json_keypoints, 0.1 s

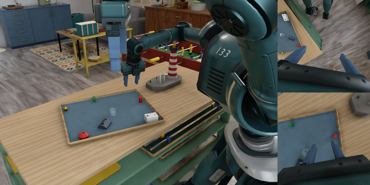R 411 -381 139, 12 -27 -96, -88 -47 2, 47. L 383 163 452, 0 0 -100, 0 100 0, 110. Base. Camera 308 679 622, 6 -89 -45, -100 -6 -1
{"right": {"points": [396.3, -349.0, 253.9, 440.3, -365.0, 138.5, 381.3, -396.7, 139.8]}, "left": {"points": [383.0, 162.7, 572.3, 383.2, 227.8, 452.3, 383.2, 97.8, 452.3]}, "base": [0.0, 0.0, 0.000]}

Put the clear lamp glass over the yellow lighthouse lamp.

{"right": {"points": [426.7, -307.8, 231.7, 471.8, -324.1, 116.8, 413.1, -356.3, 117.8]}, "left": {"points": [383.1, 163.0, 572.2, 383.2, 227.9, 452.2, 383.2, 97.9, 452.3]}, "base": [-0.1, 0.1, 0.000]}
